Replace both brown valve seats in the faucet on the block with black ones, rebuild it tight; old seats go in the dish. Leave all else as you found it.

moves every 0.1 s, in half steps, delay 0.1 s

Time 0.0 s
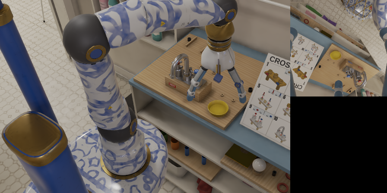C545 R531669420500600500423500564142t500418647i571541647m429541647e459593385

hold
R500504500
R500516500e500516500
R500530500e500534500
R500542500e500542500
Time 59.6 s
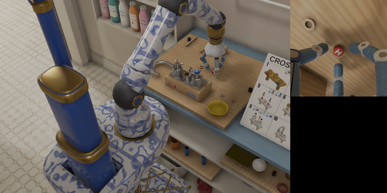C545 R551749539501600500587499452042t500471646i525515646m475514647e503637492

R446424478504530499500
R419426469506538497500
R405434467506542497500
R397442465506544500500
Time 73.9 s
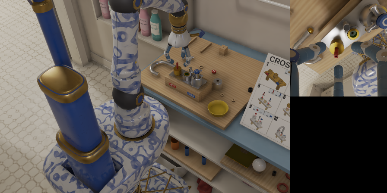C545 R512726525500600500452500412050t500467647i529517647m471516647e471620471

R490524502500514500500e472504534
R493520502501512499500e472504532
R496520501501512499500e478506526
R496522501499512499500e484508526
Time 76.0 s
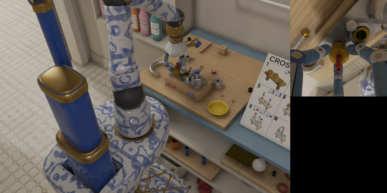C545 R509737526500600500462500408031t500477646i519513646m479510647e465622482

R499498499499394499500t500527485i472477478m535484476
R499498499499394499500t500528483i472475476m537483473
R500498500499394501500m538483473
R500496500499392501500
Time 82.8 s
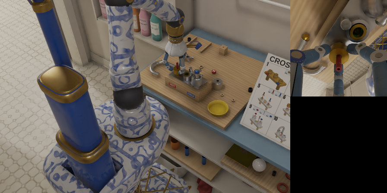C545 R509736526500600500439500420033t500477647i522512647m479513647e466621481

Rt500512494i483490491m516491492
Rt500518490i475485485m524486486
R500498500500498500500t500518491m524487486
R499498499500466500500i476486486
R499498499500422500500
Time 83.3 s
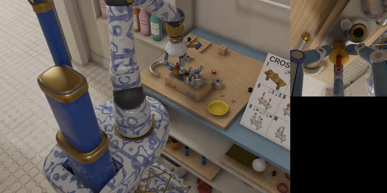C545 R509737526500600500448500414030t500478646i520511646m480511646e466621481

R499496499500398500500
R499496499500390500500i476487486
R499498499500388500500
R500496500500390500500
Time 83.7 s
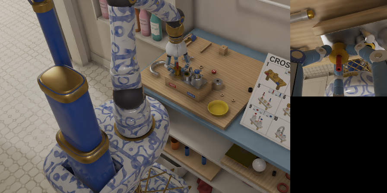C545 R509736526500600500527500404029t500478646i520511646m480511646e468621479

R500496500500390500500
R500498500500390500500
R500498500500390500500
R500496500500392500500
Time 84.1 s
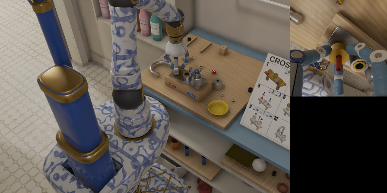C545 R509736526500600500590500456029t500478646i520511646m480511646e469621478

R500496500499392499500
R500498500499390499500
R500498500500390500500
R501496501500390500500
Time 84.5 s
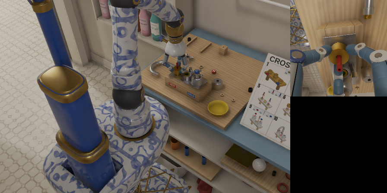C545 R509736525501600500593499537029t500478646i520511646m480511646e471621477

R501496501500390500500
R501498501500390500500
R500498500500390500500
R500496500500390500500
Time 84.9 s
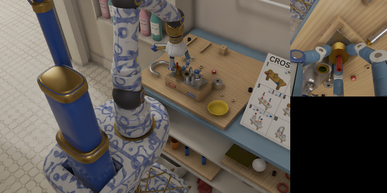C545 R509736525500600500534500594029t500478646i520511646m480511646e472621476

R500498500500390500500
R499498501499390499500
R499496501499390499500
R499498501500390500500
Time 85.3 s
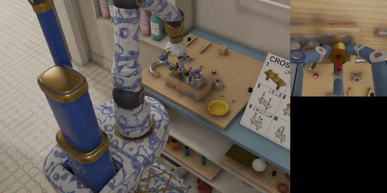C545 R509736525500600500452500588029t500478646i520511646m480511646e473621476

R500498500500390500500m524489487
R499496501500392500500e497500500
R499498501500422500500
R499498501500468500500
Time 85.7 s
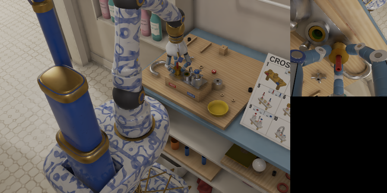C545 R509736526500600500405500532029t500478646i520511646m480511646e473621476

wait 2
Rt500512495i483492492m515492493
Rt500503499i496498499m504498499
Rt500499500i501500500m499500500
Rt500499500i501501500m499501500
Rt500499499i501501499m499501499
Rt500498499i501501499m498501499
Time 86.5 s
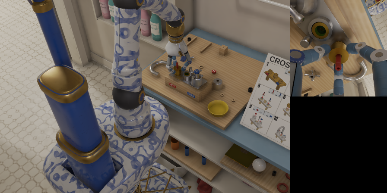C545 R509736526500600500404500529035t500474646i523512646m479513646e473621476

Ri502501500m498501500
Rt500498500
R499498499500514500500i501501500
R499494499500556500500i501502500m498501500
R501490499500594500500
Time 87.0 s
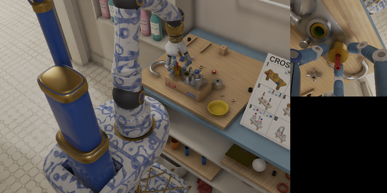C545 R509735526500600500412500547039t500472646i525513646m477513646e472621475

R503494500500608500500t500499501m498501501
R500498500500610500500
R500500500500610500500
R500500500500608500500
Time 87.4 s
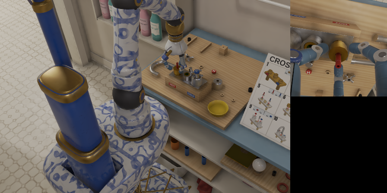C545 R509735526500600500476500597042t500471647i525514646m475515647e472620475

R500500500501608501500
R500500500501610501500
R500500500500610500500
R500500500500610500500
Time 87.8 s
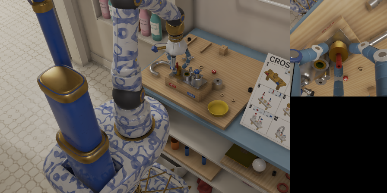C545 R509735526500600500556500583042t500471647i525514646m475515647e471620476

R500498500500610500500
R500498500500610500500
R500500500500610500500
R500500500500608500500
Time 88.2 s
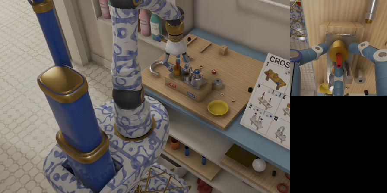C545 R509735526500600500599500513042t500471647i525514646m475515647e470621476

R501500499501610499500
R500500500501610499500
R500498500501608501500
R500498500501610501500
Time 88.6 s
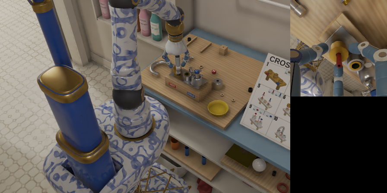C545 R509735526500600500576500435042t500471647i525514646m475515647e470621477

R500500500500610500500
R500500500500610500500e489502509
R500500500500610500500
R499500499500610500500
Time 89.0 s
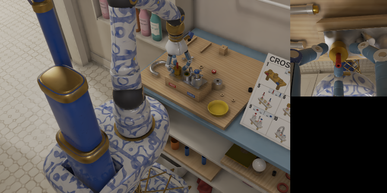C545 R509735526500600500501500400042t500471647i525514646m475515647e468621478

R501506499500608500500
R500508500500594500500
R499506501500554500500
hold
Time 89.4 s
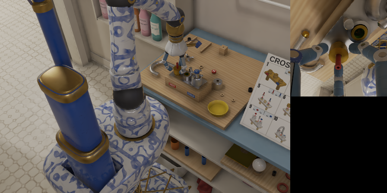C545 R509736526500600500441500420042t500471647i525514646m475515647e467621480

hold
R500498500500500500500t500501500i499500500m502499500
Rt500505500i496498500m505497500
Rt500505500
Rt500505500i496498500m505497500
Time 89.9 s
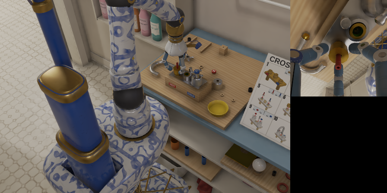C545 R509736526500600500440500420036t500474647i523513646m477513647e467621480

Rt500501500i496498500m505497500
Rt500503499i498499499m503498499
Rt500510496i489493495m512493494
Rt500518492i480488489m520488488
R501500499500498500500t500520490i476486486m524486485
R501500499500466500500i477487487
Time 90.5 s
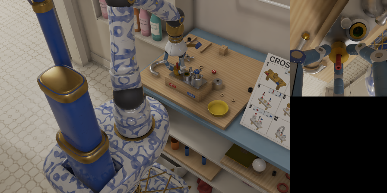C545 R509736526500600500441500420029t500477646i520511646m481511646e467621480

R500498500499422499500t500519491
R500498500499398499500
R500498500500390500500
R500498500500390500500
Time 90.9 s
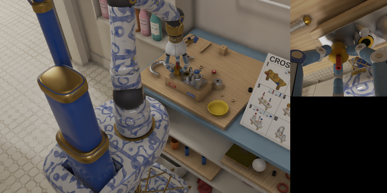C545 R509736526500600500506500400029t500478646i519512646m480510646e468621479

R500498500500390500500
R500498500500390500500
R500498500500390500500
R500498500500390500500i479485488m525488486
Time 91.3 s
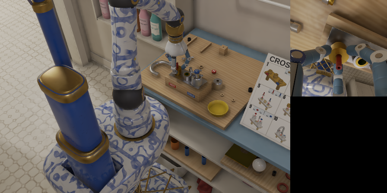C545 R509736526501600500579499439029t500478646i519512646m480510646e469621478

R500498500500390500500
R500498500500390500500
R500498500499390499500
R499498501499390499500
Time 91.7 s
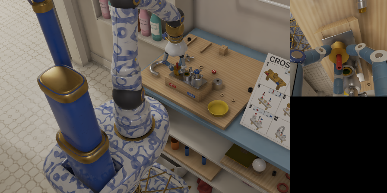C545 R509736525501600500598499518029t500478646i520512646m481511646e471621476

R499498501499390501500
R500498500499390501500
R500498500500390500500
R499498501500390500500
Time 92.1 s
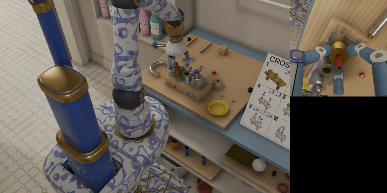C545 R509736526501600500552499586029t500478646i520512646m481511646e472621476

R499498501499390499500
R499498501499390499500
R500498500499390501500
R500498500499390501500
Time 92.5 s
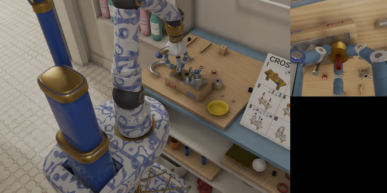C545 R510736526500600500470500595029t500478646i519512646m481511646e473621475

R500498500500390500500
R500498500500390500500
R500498500500392500500i479485487
R499498499500424500500
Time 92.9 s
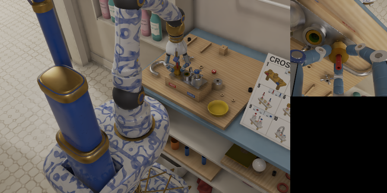C545 R509736526500600500409500542029t500478646i520512646m481511646e474621475

R499500499500468500500
hold
hold
Rt500512495i486490493m517492492
Rt500503499i496497499m504498499
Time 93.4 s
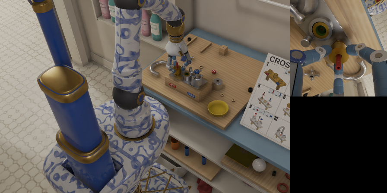C545 R509736526500600500404500529031t500476646i520512646m480511647e474621475

Rt500499500i501500500m499500500
R500500500t500499500i501501500m499501500
R500500500t500499500i502501500m499501500
Rt500498500i502501500m499501500
Rt500497499i503502499m498502499
Ri502501499
Rt500499500i501501500m497502500
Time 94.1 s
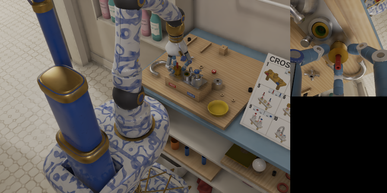C545 R509736526500600500404500529038t500473646i523514646m477513646e474621475

Rt500499501i501500501
R500498500500514500500
R500494500500556500500
R500492500500594500500
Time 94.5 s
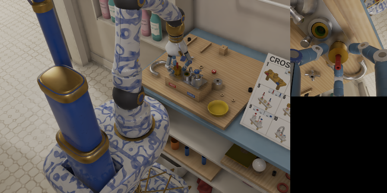C545 R509735526500600500408500539041t500471647i525514646m475514647e473621475

R500496500500608500500
R500498500500610500500
R500500500500610500500
R500500500500610500500e490500507
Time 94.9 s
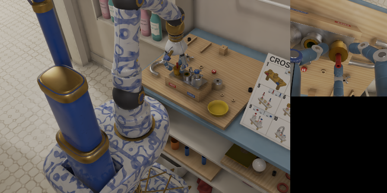C545 R509734526500600500465500594041t500471647i525514647m475514647e472620475

R500500500500610500500
R500500500500610500500
R501500499500608500500
R500500500500610500500
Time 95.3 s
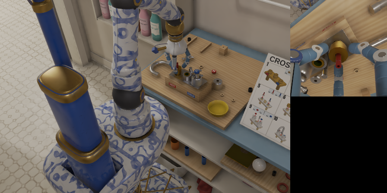C545 R509735526500600500547500588041t500471647i525514647m475514647e471621476

R500500500501610499500
R500498500501610499500
R500498500501610501500
R500500500501608501500
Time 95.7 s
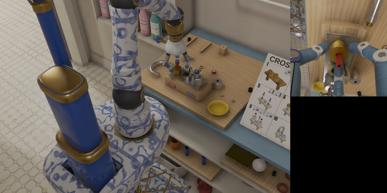C545 R509734526501600500597499523041t500471647i525514647m475514647e470621476

R500500500500608500500
R500500500500610500500
R500500500500610500500
R500500500500610500500
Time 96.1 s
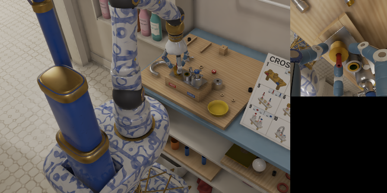C545 R509735526500600500582500443041t500471647i525514647m475514647e470621477

R500498500501610499500
R500498500501610499500
R500500500500610500500
R500502500500604500500
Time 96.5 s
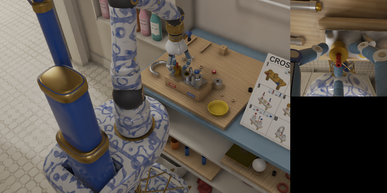C545 R509734526500600500512500401041t500471647i525514647m475514647e469621478

R500502500500586500500
R500504500500570500500
R500504500500564500500e486504514
R500502500500542500500
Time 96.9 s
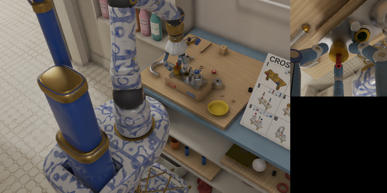C545 R509735526500600500450500413041t500471647i525514647m475514647e467621479

R500500500500516500500
hold
hold
Rt500502500i499499500m502499500
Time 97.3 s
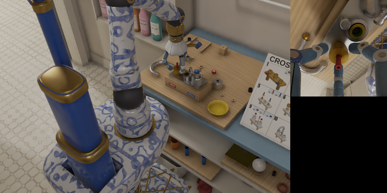C545 R509735526500600500439500421041t500471647i525514647m475514647e466621480

Rt500505500i496498500m505498500
Rt500505500i496498500
Rt500505500i496498500m505497500
Rt500501500i496498500m502499500
Rt500503499i497498499m503498499
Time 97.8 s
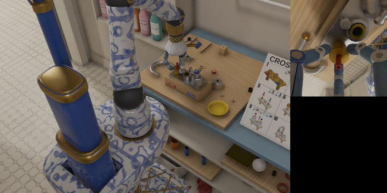C545 R509735526500600500439500420032t500476647i521512647m479512647e466621480

Rt500511496i488493495m513492494
Rt500518492i480489489m521488488
R500500500500496500500t500515494i483490491m518490491
R500500500500462500500t500514494m517490491
R500500500500418500500
R501498499500396500500i483489491m518491491
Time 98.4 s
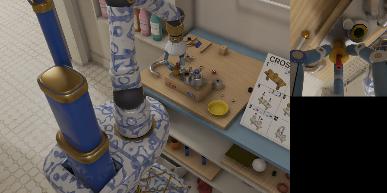C545 R509736526500600499458500409029t500478647i519512646m480511646e467621480

R501498499500392500500t500516492i481487489m521490489
R500500500500390500500t500518491i479486487m523489487
R500500500500390500500t500519490i478485486m525489486
R501498499500390500500t500519491
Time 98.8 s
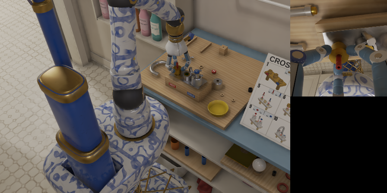C545 R509736526500600499539499408029t500478646i519512646m480511646e469621478

R501498499500390500500
R501498499500390500500
R501498499500390500500
R501498501500390500500
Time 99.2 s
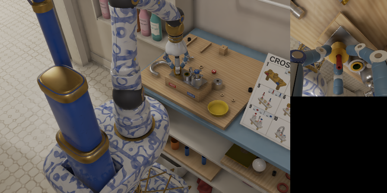C545 R509736526501600500595499468029t500478646i519512646m480511646e470621477

R501498501500390500500
R501498501500390500500
R501498501500390500500
R501498501500390500500i478484486m524490487
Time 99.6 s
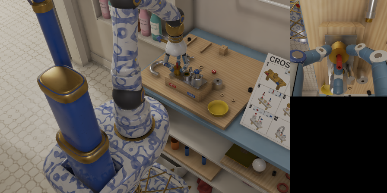C545 R509735526500600500587499549029t500478646i519512646m480511646e471621476

R501498501499390499500
R501498501499390499500
R500498500500390500500
R500500500500390500500
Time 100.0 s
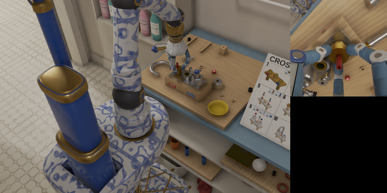C545 R510735525501600500521500598029t500478646i520511646m481511646e472621475

R500500500499390499500
R499498501499390499500
R500498500500390500500e497500503
R500500500500390500500
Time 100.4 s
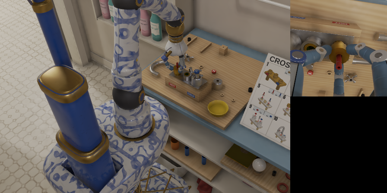C545 R510735526501600500441500581029t500478646i521511646m482512646e472621475

R499500501499394499500
R500494500499428499500
R501490499500472500500
R500490500
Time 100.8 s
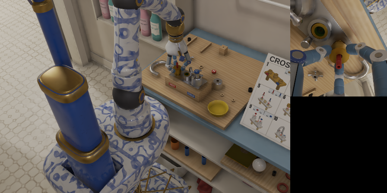C545 R510735526500600500405500530029t500478646i521511646m482512646e472620475

Rt500514494i481488490m517492492
Rt500513494i483489491m515493493
Rt500515493i480488489m518491491
Rt500518491i476486486m521489488
R499482499i475485485m522488488
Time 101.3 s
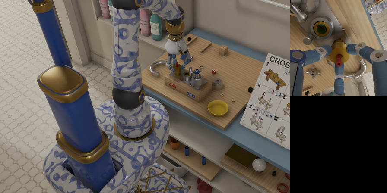C545 R509734526500600500404500530029t500478646i521511646m482512646e472620474

R500462500t500518491
R500444500
R501434501
R500448511
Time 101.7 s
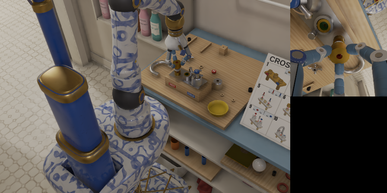C545 R509724526500600501405500530029t500478646i521511646m482512646e469619468

R498472526
R498504554
R496530579
R495548598
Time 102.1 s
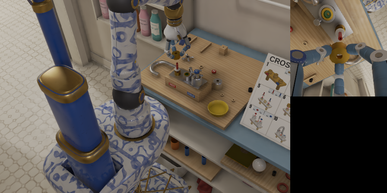C545 R509721534500600500405500530029t500478646i521511646m482512646e472621476

R494556605
R492562606
R492566603501500499500
R493568599
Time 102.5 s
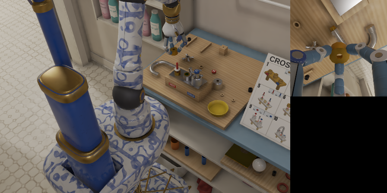C545 R508734557500600499405500530029t500478646i521511646m482512646e477630498

R492570595
R494566572
R497558547
R500544523
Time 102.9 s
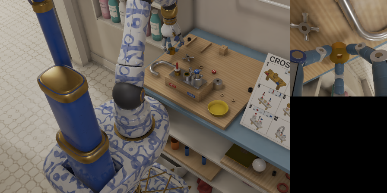C545 R506748575501600499404501530029t500478646i521511646m482512646e480642514

R500532508
R500516500
Ri475486485m521488488
hold
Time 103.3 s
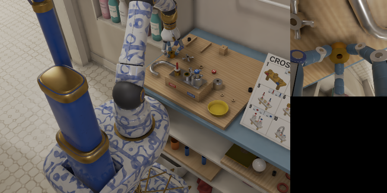C545 R506754577501600500404501530029t500478646i521511646m482512646e481644515

R500500500
Rt501515493i478488488m518489490
Rt500506498i490495496m508495497
Rt500499500i501500500m500501500
